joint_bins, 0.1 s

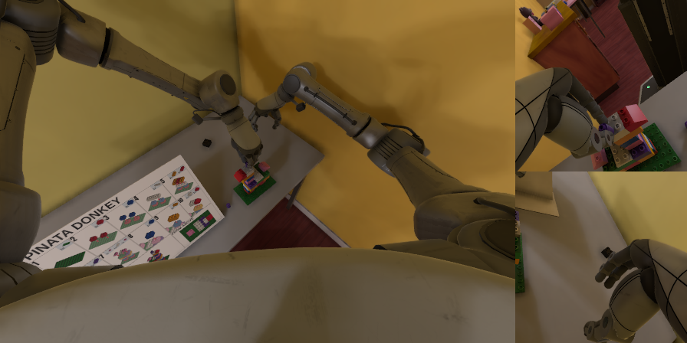R joints 46 32 -41 93 76 -73 -35, 644 -73 154, 0 0 -100, 8 100 0, 58, tips 13 14 134, 26 88 135, 7 88 135, -10 44 71. L joints 97 37 -122 98 -24 45 66, 451 6 201, -1 -3 -100, 80 60 -3, 2, tips 17 -38 134, 18 -64 135, 7 -48 68, -11 -47 60. Torso joints 791. Base. Camera 123 -5 713, 49 -4 -87, -7 -100 0

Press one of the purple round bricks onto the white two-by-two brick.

128 128 128 128 128 128 128 142 128 128 128 128 128 128 128 128 128 128 128 128 128 128 128 128 128 128 128 6 127 132 129 128 124 129 128 128 128 128 128 128 128 128 128 128
